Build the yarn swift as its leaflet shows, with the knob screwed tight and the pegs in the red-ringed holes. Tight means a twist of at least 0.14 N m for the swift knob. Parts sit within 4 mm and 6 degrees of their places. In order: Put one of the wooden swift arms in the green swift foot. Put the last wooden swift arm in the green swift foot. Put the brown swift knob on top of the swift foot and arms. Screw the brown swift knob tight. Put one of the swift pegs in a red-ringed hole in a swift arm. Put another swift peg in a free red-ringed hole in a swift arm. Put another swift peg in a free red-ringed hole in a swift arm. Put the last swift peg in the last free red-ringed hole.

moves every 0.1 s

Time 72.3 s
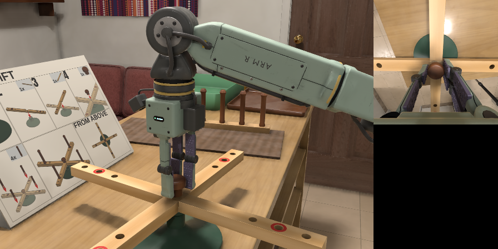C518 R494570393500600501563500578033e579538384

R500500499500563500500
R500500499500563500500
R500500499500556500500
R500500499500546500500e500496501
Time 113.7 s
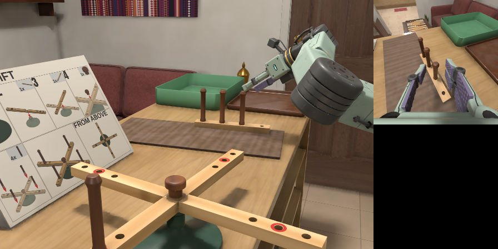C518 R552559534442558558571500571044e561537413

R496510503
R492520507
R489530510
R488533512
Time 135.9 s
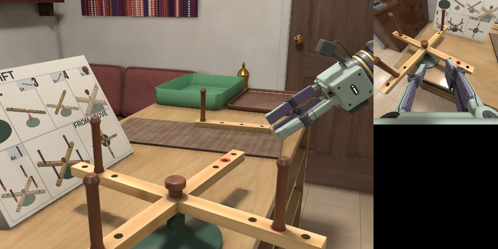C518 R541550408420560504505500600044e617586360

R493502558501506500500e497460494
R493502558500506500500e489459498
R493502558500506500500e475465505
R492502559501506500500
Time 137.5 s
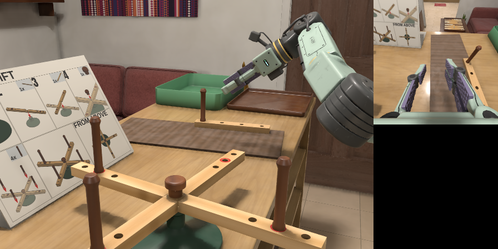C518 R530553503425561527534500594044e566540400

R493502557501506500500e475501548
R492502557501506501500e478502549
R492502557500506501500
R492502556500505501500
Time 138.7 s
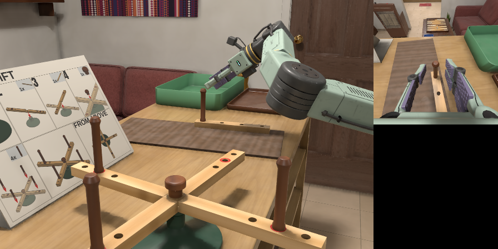C518 R522559546430560537547500588044e554541435

hold
R494514503
R487528506
R482538509
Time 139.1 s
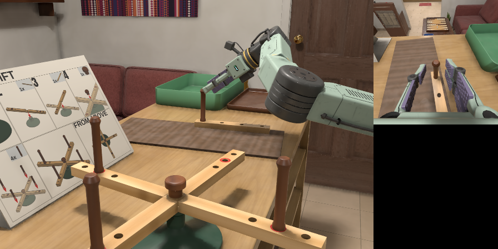C518 R520565547430561537547500588044e553544436

R482539509
R485534508500500501500
R488527505
R494514503
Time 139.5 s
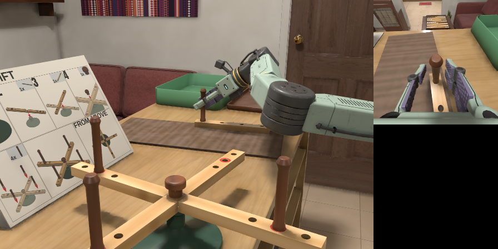C518 R513579550429560537547500589044e551552438

hold
hold
R500499500500500500460
R500500500500500500460
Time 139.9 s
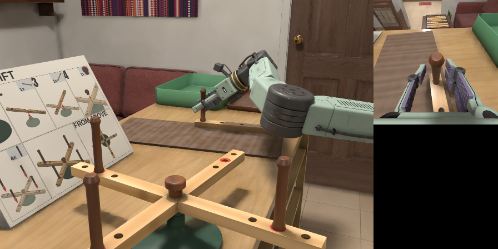C518 R513580551429560537547500589042e551552438

R500500500500500500460
R500500500500500500461
hold
hold
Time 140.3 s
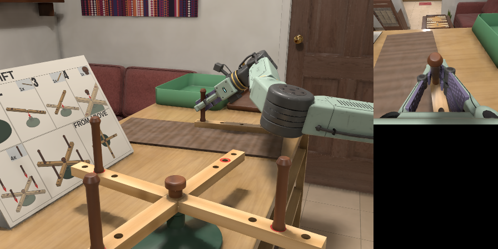C518 R513580551429560537547500588015e551552438

hold
hold
hold
hold
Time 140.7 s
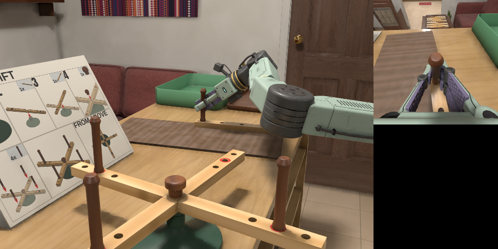C518 R513580551429560537547500588014e551552438

hold
hold
R500486499
R500474496
R501471482499498500500
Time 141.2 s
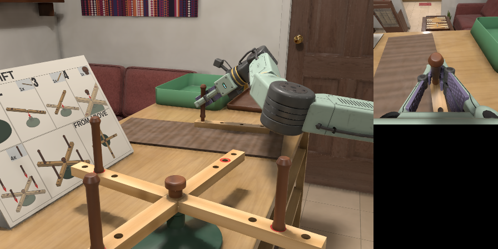C518 R513575550429560538547500588014e552550438

R502478466499495500500
R502485454500493500500
R502489447500492500500
R502490445500492500500
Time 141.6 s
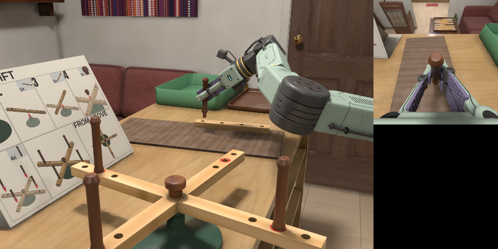C518 R513567533426560531539500592014e554546425

R503490445500492499500
R503490445499491499500
R503489444499491499500
R503489444500492500500
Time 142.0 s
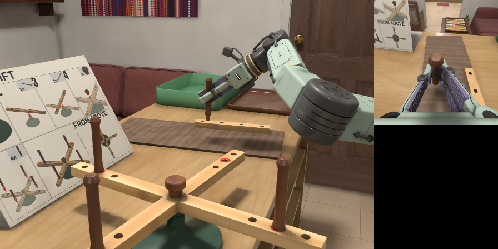C518 R514563511423560523529500596014e560545408

R503490444500492500500
R502490445500492500500
R502490445500491499500
R503490444500491499500
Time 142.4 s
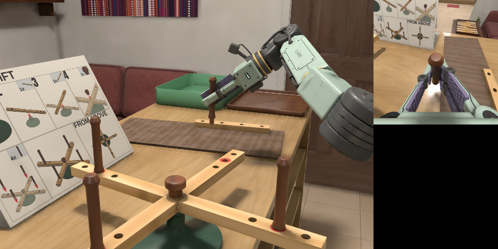C518 R515559488421560514518500598014e570546392

R503490444499491500500
R503490444499492500500
R502490446500492500500
R502490445500492500500
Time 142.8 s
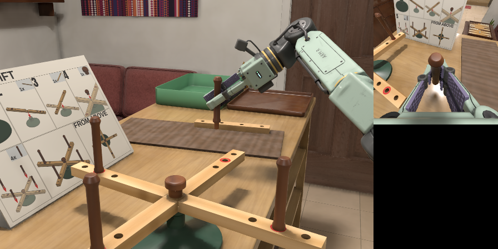C518 R516554465420560505507500600014e581548378

R503490444500491500500
R503489445500491500500
R503490445500492500500
R502496452500493499500
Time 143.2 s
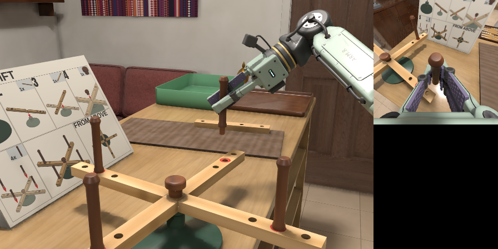C518 R517550442420560496495500600014e595552368

R502503458499494500500
R501513474499496500500
R501519488
R500515497500499500500
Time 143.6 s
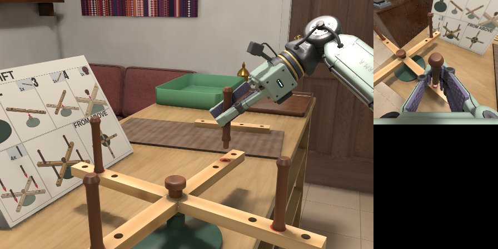C518 R518554430421560491489500599014e603557363

R500506499500499500500
hold
hold
hold
R500502500
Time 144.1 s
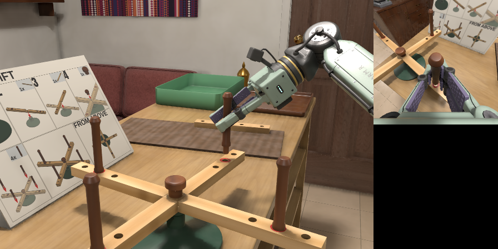C518 R518556430421560491488500599014e603558363

R500505499501500500500
R500506499
R500506500
R500506501
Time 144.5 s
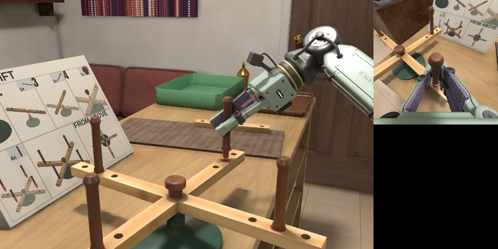C518 R518558430421560491488499599014e603560362

R500506500
R500505500
R500505500
R500506500
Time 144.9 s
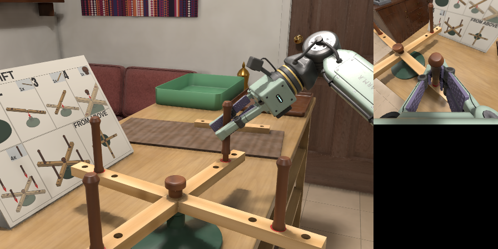C518 R518561430421560491488500599014e604561362

R500506500
R500506500
R500506500e503500499
R500506500
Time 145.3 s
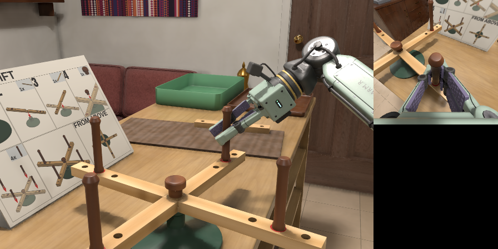C518 R518563430421560491488500599014e604562362

R500505500
R500503500
hold
hold
hold
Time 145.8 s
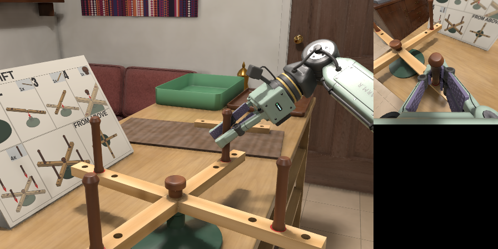C518 R518564430421560491488500599014e605563362

R500500500500500500530
hold
hold
hold
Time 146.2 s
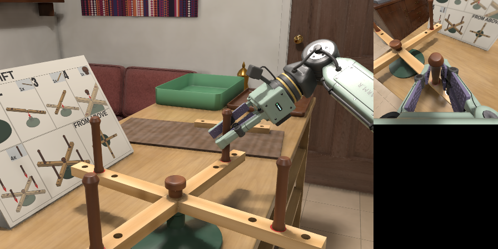C518 R518564430421560491488500599028e605563362

hold
hold
hold
hold
R505496500
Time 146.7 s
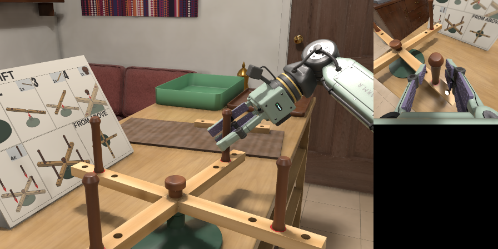C518 R518564430421560491488500599044e605563362

R513488501
R521479503
R526473504
R527467504
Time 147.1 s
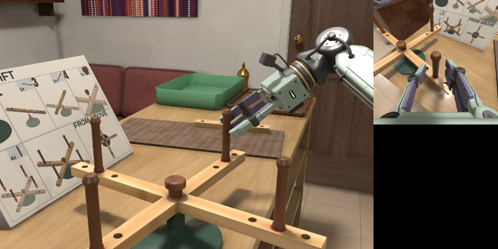C518 R525557431421560491488499599044e607558361

R525463503e506474501
R523460503e516461501
R521459503e517459503
R517465502e510471504
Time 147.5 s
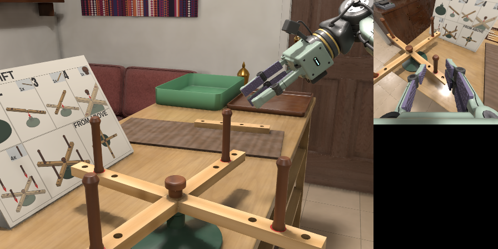C518 R535541432421560491488500599044e612545362

R512472502e503482504
R507483501e502490502
hold
hold
